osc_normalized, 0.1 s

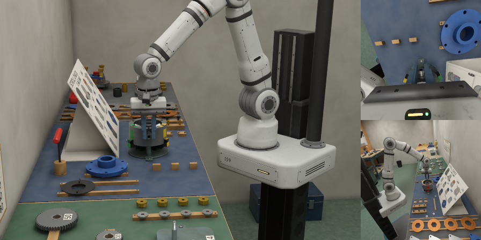R 468 -129 93, -1 0 -100, 77 -64 -1, 17. Base. Camera 1477 1013 611, -68 -67 -29, -71 71 1

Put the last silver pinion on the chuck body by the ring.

[-0.017, -0.022, 0.001, 0.000, 0.000, 0.000, 1.00, 0.000, 0.000, 0.000]
